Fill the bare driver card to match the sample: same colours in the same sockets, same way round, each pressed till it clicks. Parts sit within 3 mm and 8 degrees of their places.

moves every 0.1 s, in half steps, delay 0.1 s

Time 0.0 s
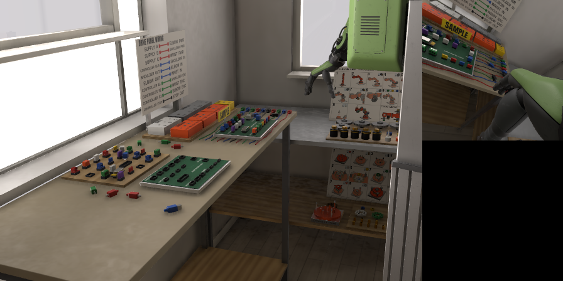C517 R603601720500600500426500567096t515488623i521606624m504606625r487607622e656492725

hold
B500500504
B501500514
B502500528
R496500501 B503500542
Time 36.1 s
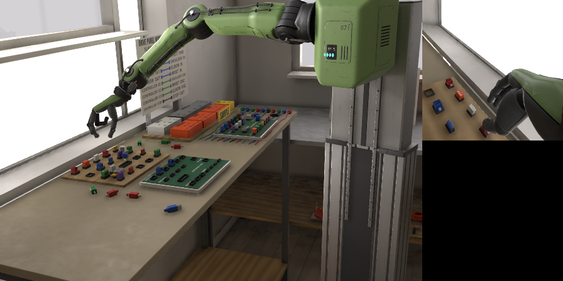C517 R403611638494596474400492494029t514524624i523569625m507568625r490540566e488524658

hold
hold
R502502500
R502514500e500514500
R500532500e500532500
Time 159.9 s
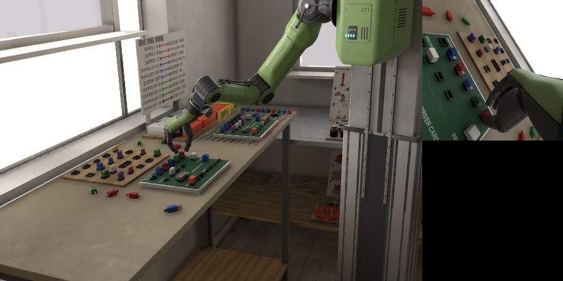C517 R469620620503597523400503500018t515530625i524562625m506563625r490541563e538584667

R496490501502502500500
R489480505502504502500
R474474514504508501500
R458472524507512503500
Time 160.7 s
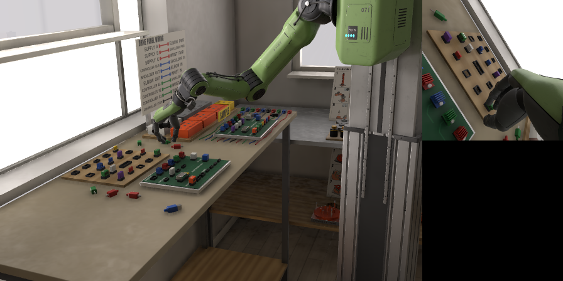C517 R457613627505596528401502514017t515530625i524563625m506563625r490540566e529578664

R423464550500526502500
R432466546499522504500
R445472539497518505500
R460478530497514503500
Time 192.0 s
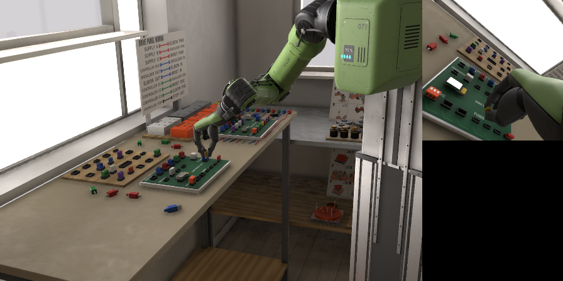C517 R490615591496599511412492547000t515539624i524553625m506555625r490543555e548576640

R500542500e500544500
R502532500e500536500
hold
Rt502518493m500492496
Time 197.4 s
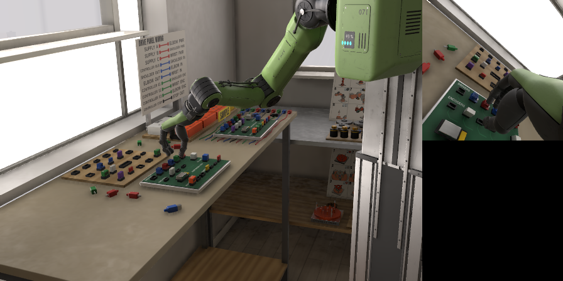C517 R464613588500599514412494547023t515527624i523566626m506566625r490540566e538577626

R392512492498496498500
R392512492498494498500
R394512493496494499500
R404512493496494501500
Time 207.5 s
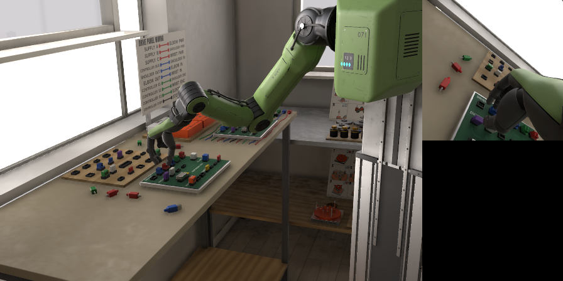C517 R458615577501600508411497546022t515528624i524565625m506566625r490541566e528592612

R436506533511498495500
R425504540511498495500
R418504543511498495500
R414506546509498494500
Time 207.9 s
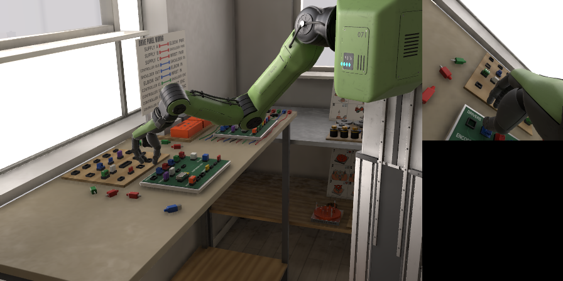C517 R445616584505599516410497544024t515527624i523566625m506567625r490541566e522589610

R414506548507498496500
R416506548505496497500
R424506546
R435506539500496502500
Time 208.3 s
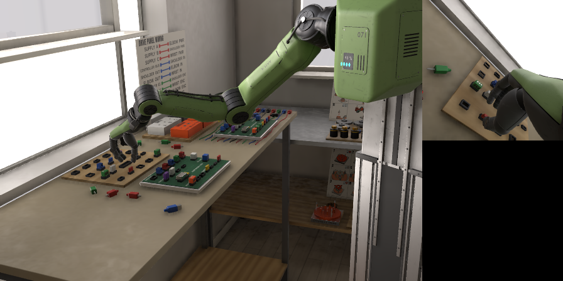C517 R428617593509597521410499543024t515527624i523566625m506567625r490541566e512583605

R451512529
R468516520498496502500
R484518510
R495516503500498498500
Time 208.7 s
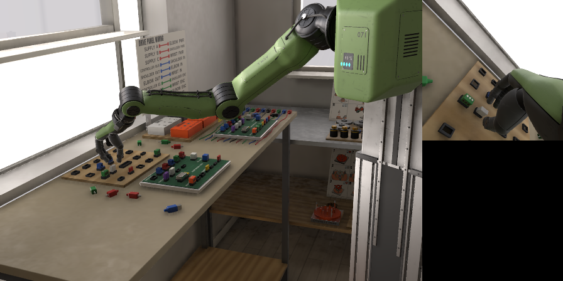C517 R417620600508597521409499541024t515527624i523566625m506567625r490541566e507578602

hold
hold
hold
hold
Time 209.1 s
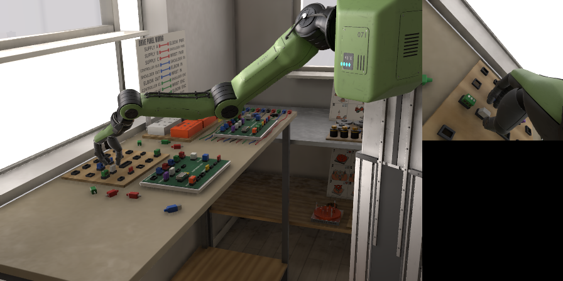C517 R416622600509597521408500540024t515527624i523566625m506567625r490541566e506578601

R500516502500498502500t500504500i500497500m500495500
R500530502500494502500
R500526500m500495500
R500510500t500503500i500497500m500495500
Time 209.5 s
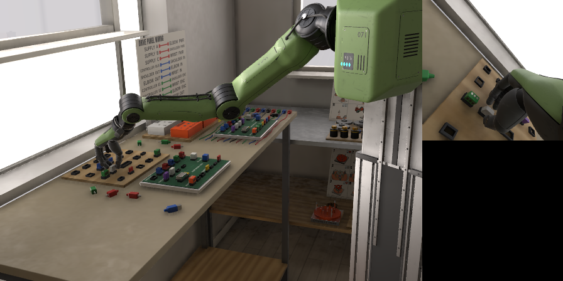C517 R416626600508597521407499537017t515530624i523564625m506562625r490541566e507579601

Rt500503500m500495500
Ri500497500m500495500
Rt499503500i500497500m500495500
Rt499503500i500497500m500495500
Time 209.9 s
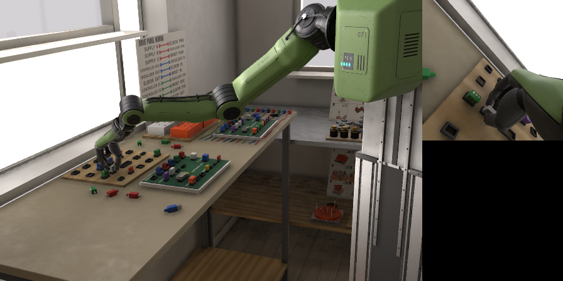C517 R416626600508597521407499537010t516533624i523560625m506556625r490541566e508579601

R500494500t500503501i500497501m500495500
R500488498t500499500i500496500m500500499
R500482498i500495500
R502478500502502500500i500494500m500501499
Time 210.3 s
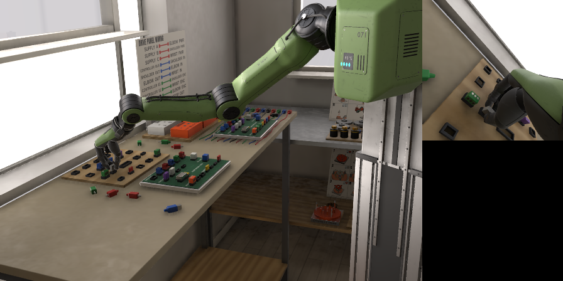C517 R416625600507597521407499537007t515533625i524557626m506555626r490541566e507579601

R504472499503502503500i500496500
R508466498t501509498i499498499m500497499
R524468497505502503500t502516495i499497497m500494497r500500497
R545472492504504501500t502520493i498494496m499492496
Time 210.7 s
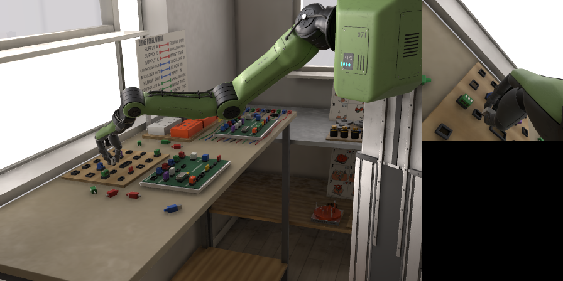C517 R417619600506597523408497538005t515534624i524554626m506555625r490541565e508579603

R573484488506504501500t502517494i498492496r500500497
R591492486508502500500t502515495m499492496r500500497
R605500482506502501500
R609500482504502501500r500500497
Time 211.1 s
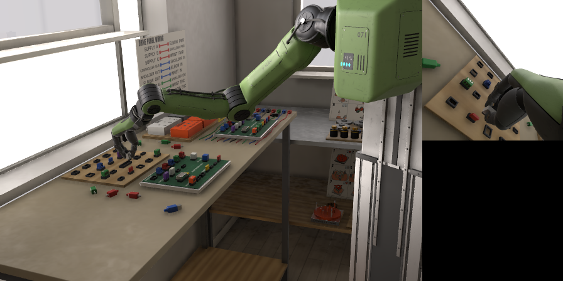C517 R433616598505596527408493540004t515536624i523555625m506555625r490541561e515583611

R611502483502500502500
R607502484r500501497
R601504483500500500500
R589504486498500498500
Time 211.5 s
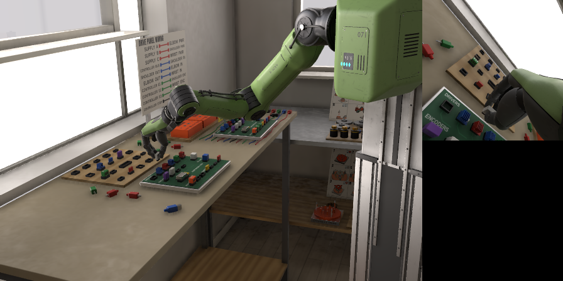C517 R455616595503596529409491539004t515536624i523555625m506555625r490541558e527586622

R565516489496500499500t501515495r500501499
R539526493495500497500
R520528496495500497500
R505522497
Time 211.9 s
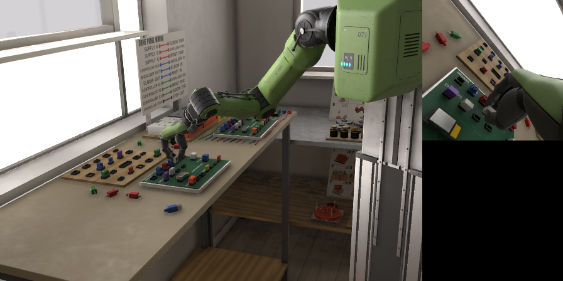C517 R467619593503596527408492539004t515536624i523555625m506555625r490542557e535586627

R500512498498500498500
hold
hold
hold
hold
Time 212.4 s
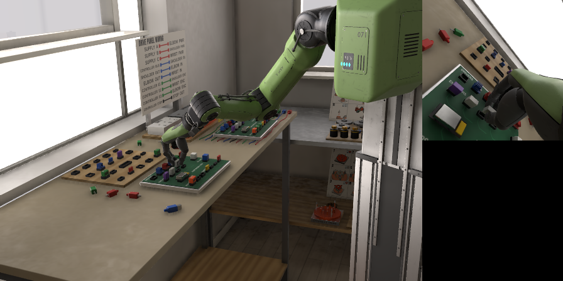C517 R467621593504597525408493540004t515536624i523555625m506555625r490542556e536587627

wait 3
R500496500
R500484500e500484500
R500466500e502464500
R502450500e500452502
R502446500e498450502
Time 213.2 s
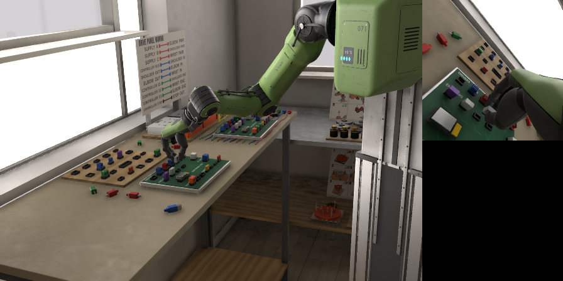C517 R467616593504597525408493540004t515536624i523555625m506555625r490542556e536584627

R500444500e498452500
R500450500e498452500
R500464500e504456501
R500482500
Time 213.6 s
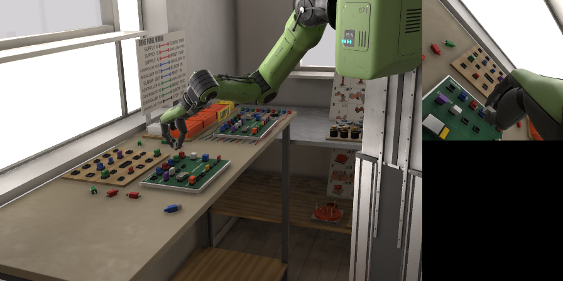C517 R467606593504597526408493540004t515536624i523555625m506555625r490542556e536574627

hold
R500500500
hold
hold
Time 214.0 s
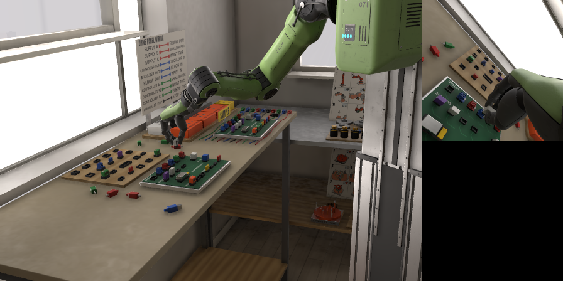C517 R467604593504597525408493540004t515536624i523555625m506555625r490542556e536571627

R500512500498500500500
R500526502496498501500
R502546502492498502500
R500556502490496502500
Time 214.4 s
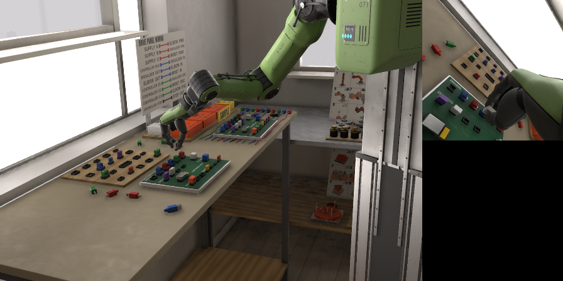C517 R467608593503597524408494539004t515536624i523555625m506555625r490542556e537571627

R501558504488496503500
R500552502490498502500
R500538502492498502500m499491495r499501499
R500524500494498501500
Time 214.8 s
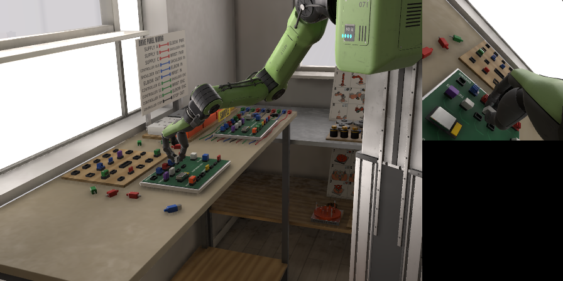C517 R467619593502599517407496538004t515536624i523555625m506555625r490542556e542572629

R500510500
hold
R500500500
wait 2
R502502500
R502506500500498498500
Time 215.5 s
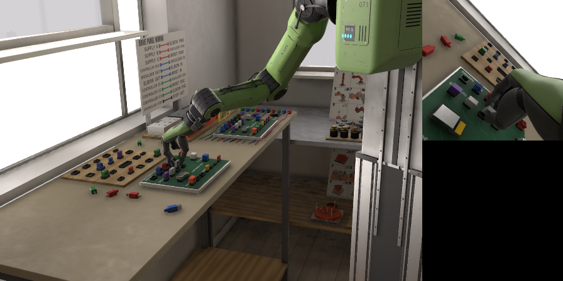C517 R467622593501599515407495537004t515535624i523555625m505554624r489543556e544572629

R502510500
R500508500
R500506500
hold
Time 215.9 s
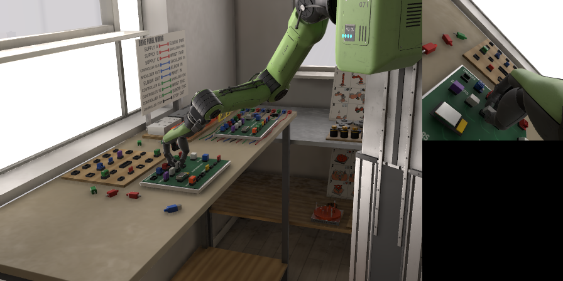C517 R468623593502599515407496536004t515535624i523555625m505554624r489543556e544573629

hold
R499508504t501518494i498491497m500491496
R499514506500500498500t501520493i498490496m500490496
R499520506
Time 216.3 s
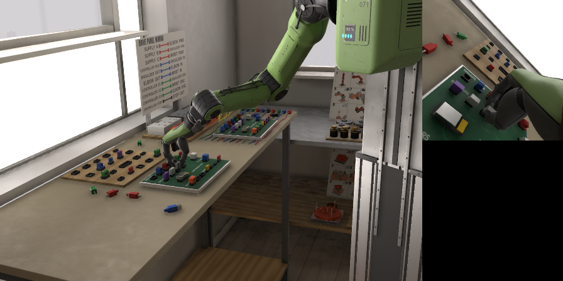C517 R467623593502599515407496536003t515535624i523555625m505554624r489543556e544573629

R499520506t501521492m500490495
R499516506500500498500
hold
hold
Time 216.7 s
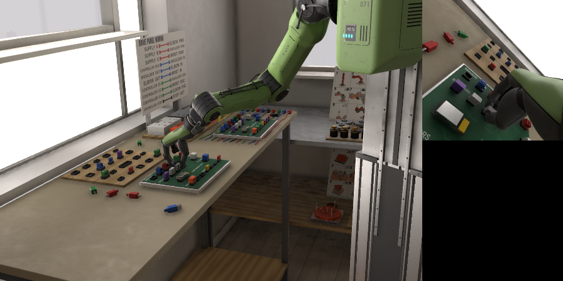C517 R467625593502599514407497536003t514536624i523554625m507554624r489543556e544573628

R499508504t501510497i499495498m499495498
R498500500t500499500i500499500m500499500
R498496500t500498500i500501500m500501500
R498488500502500500500t500498500i500503500m500503500
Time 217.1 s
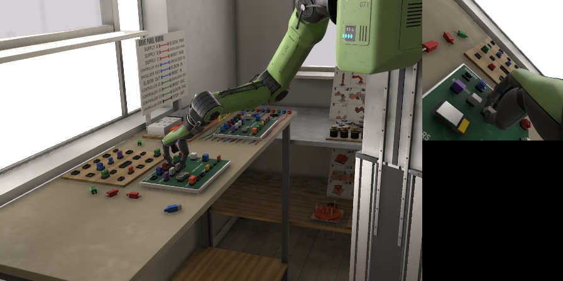C517 R467624593503599515407497536006t514534624i523555625m507554625r489543556e544573628

R498476502504500501500t500498500i500504500m500504500
R491466504506498501500t500495500i500507500m500508500r500499502
R470470513510500500500t500495500i500507500r500499505
R446480523512502499500t501498500m500505500
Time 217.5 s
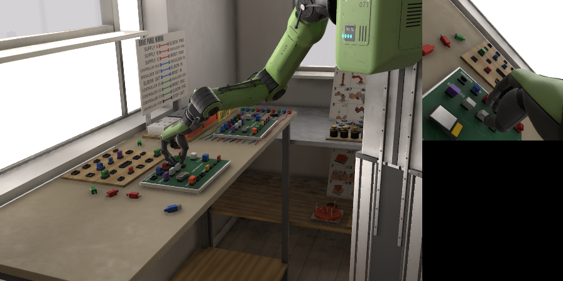C517 R466620594502598519407495535016t514529624i523560625m507561625r489543557e543572629

R422492534514504497500t501501500m500502501r501499505
R407498542513506495500r501499505
R403498544510506492500t500501500r500499504
R406498546508506492500r500499503
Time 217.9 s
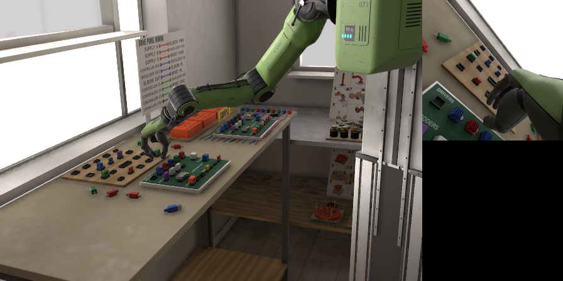C517 R450618601506596527408495538020t515529624i523564625m507564625r490541564e533571623

R410498545506506490500
R418498543502506491500
R425498540499506494500
R431498538497504497500
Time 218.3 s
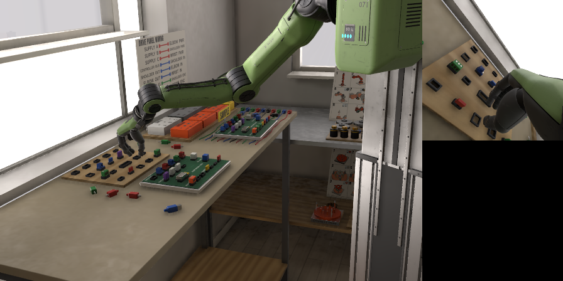C517 R432618610514595529409501542020t515529624i523564625m507564625r490540566e519568612

R435498537496502499500
R439498536494500501500
R446498533493498506500
R453498527494498508500
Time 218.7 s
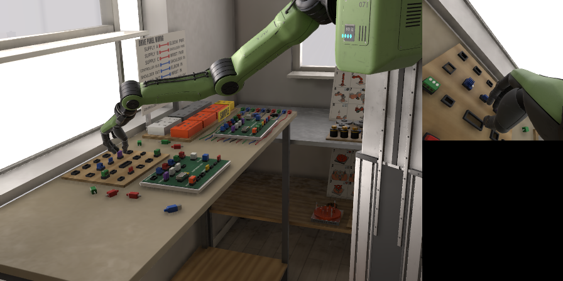C517 R418618617516595525410504544020t515529624i523564625m507564625r490540566e507561604

R464500522494496508500
R473502516496496509500
R484504510497496507500
R491504506499498504500
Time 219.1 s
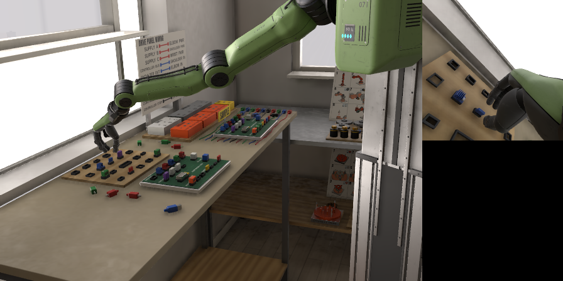C517 R411619621511597522409501541020t515529624i523564625m507564625r490540566e501554600

hold
hold
hold
hold
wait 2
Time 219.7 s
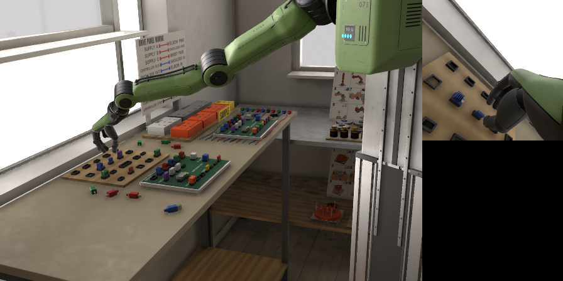C517 R410619622509597522409500541020t515529624i523564625m507564625r490540566e500553600

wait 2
R500502500
R500512500e500512500
R500522498e500522500
R500522498e500522500
Re500508500
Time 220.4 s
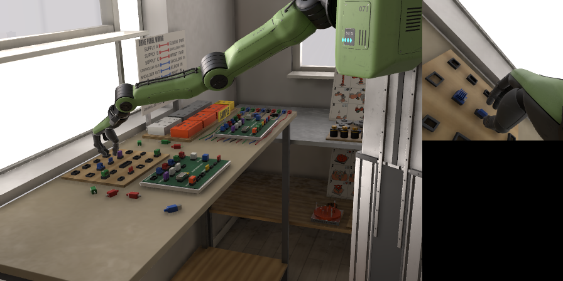C517 R411622622509597522409500541020t515529624i523564625m507564625r490540566e500555600

R500500500
hold
hold
hold
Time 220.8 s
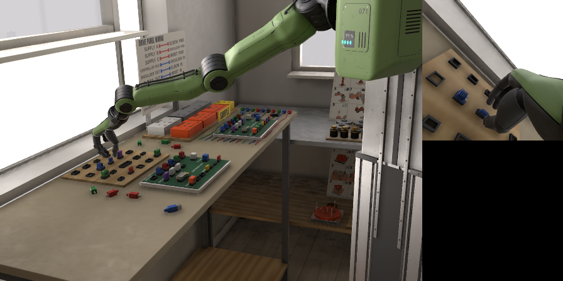C517 R410622622509597522409500541020t515529624i523564625m507564625r490540566e500557600

R500514500500498500500
R500524500498496500500
R502524498498496500500
R500514498498498500500
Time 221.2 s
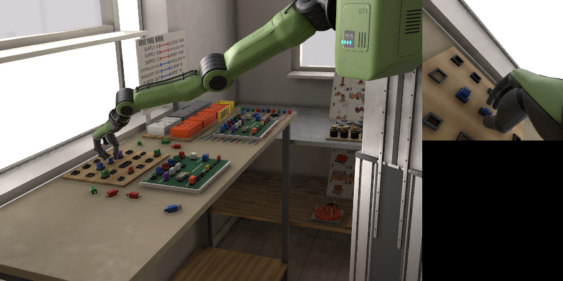C517 R410626622509597521408500539020t515529624i523564625m507564625r490540566e500556599

hold
hold
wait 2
R500500502502498500500t500504500i500498501m499495500
Ri500497501
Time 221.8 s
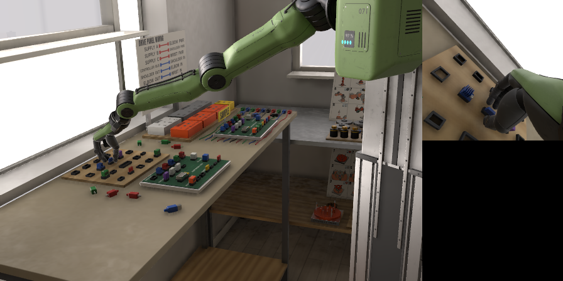C517 R410627622509597521408500539020t515529624i523564625m507564625r490540566e499555598

R500498502502498500500t500504500i500496500m500494500
R500498500t500504500i500494500m500494500
Rt500504500i500494500m500494500
Rt500504500i500494500m500494500
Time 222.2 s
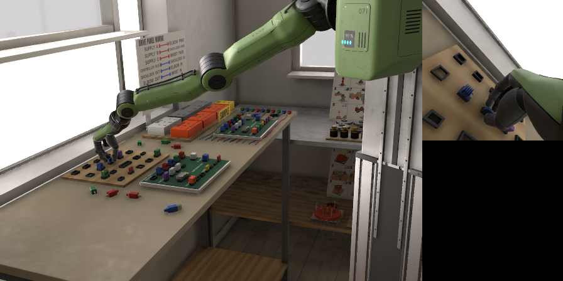C517 R410627622509597522407500537009t515534624i523560626m506557626r490540566e499556598

R502494498t500504500i500493499m500495499
R502490498502502500500t500502499i500498499m500498499
R502484500t501509497i499496498m500496497r500500498
R500480500502502500500t502516494i499495497m499493496r500500497
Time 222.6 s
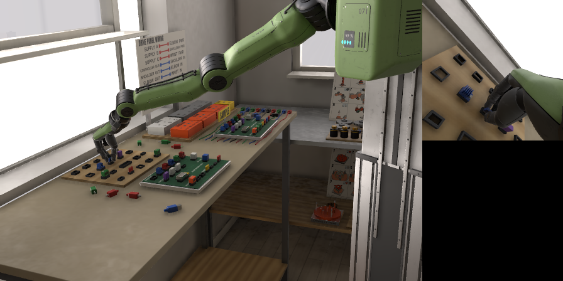C517 R410626622509597522407500538003t515535625i524554626m506553626r490540566e500556599

R500476500502502500500t502517494i499493497r500500497
R502476500504502499500m499492496r500500497
R508472498504504499500i498492497r500500497
R519468494506506499500r500500497
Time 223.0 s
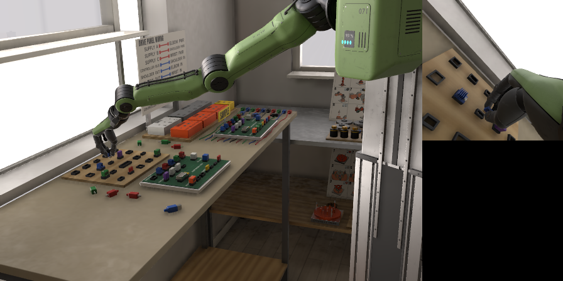C517 R410621622510597524408499539001t515538624i524554625m506553625r490540562e501557601

R539472489509508496500r500501497
R560482486510508492500
R574492483511508493500r500501498
R578498482509506496500
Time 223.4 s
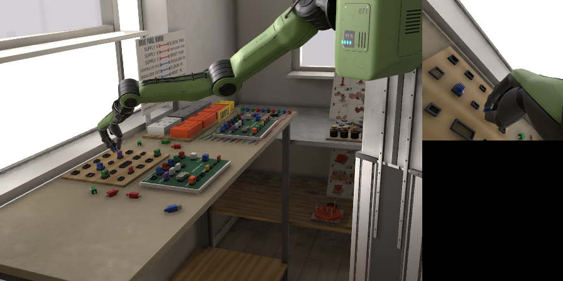C517 R418616620513595529410499544001t515538624i524554625m506553625r490541558e507563607

R582502481510504500500i498493498r500501498
R586502481509500502500
R590502480507498505500
R594500481506498507500
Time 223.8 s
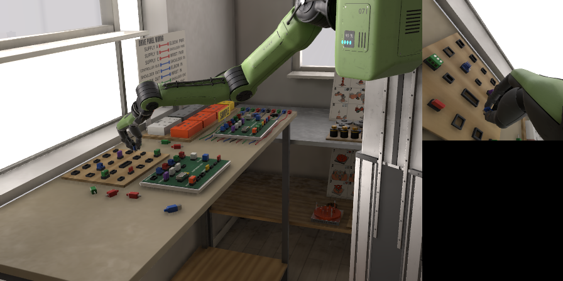C517 R435616617514593535411496546001t515538624i523554625m506553625r490542556e519569617

R600500479504496507500
R604500479500494508500
R608502478497492507500
R608502478495492505500
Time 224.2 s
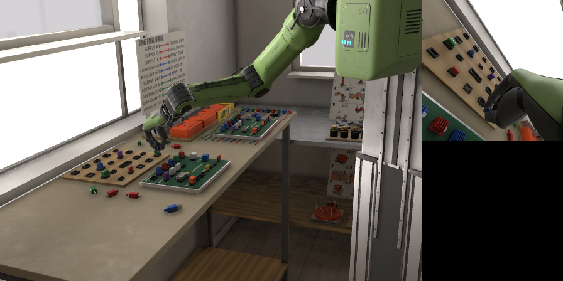C517 R455615613507592538410489542001t515538624i523554626m506553625r490543556e532569631

R610502477491494504500
R608502478488496503500
R600502481487498499500
R591502484489498496500
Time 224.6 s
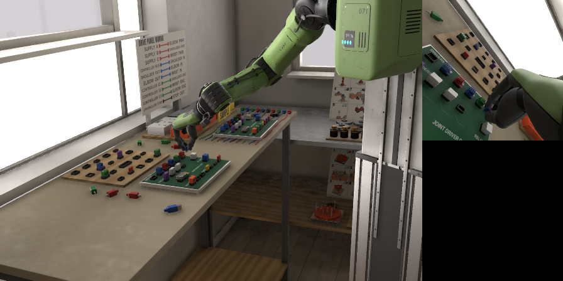C517 R477615609501594533409487538001t515538624i523554626m506553625r490543556e543562643

R573502486489500496500
R557504487491500496500
R539504491493500497500
R523502495495500497500
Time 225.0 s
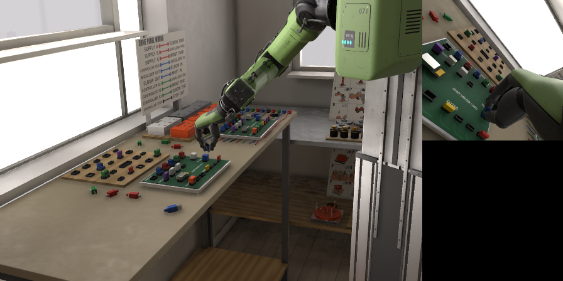C517 R493615606502596527408491538001t515538624i523554626m506553625r490543556e548557649

R512502497
hold
hold
R500500498
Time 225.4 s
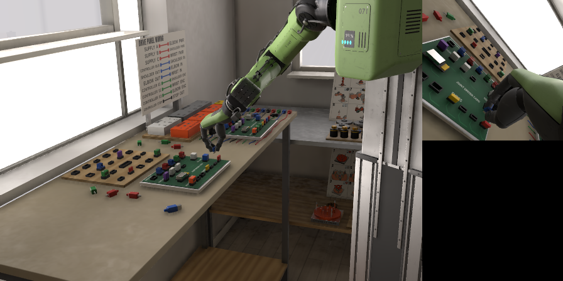C517 R496615605503597525408493539001t515538624i523554626m506553625r490543556e550556650

hold
R500510500e500510500
R500524500e500524500
R500534500e500536500
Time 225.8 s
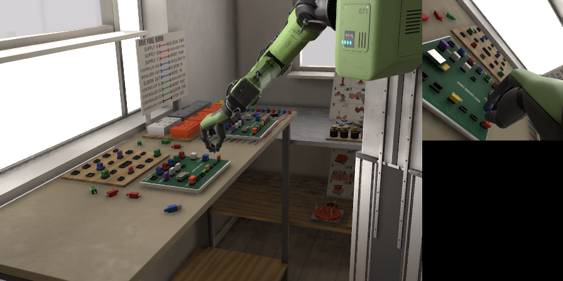C517 R496616605503597525408493539001t515538624i523554626m506553625r490543556e550556650

R500532498e500534500
R500520500e498524500
R502506500
hold
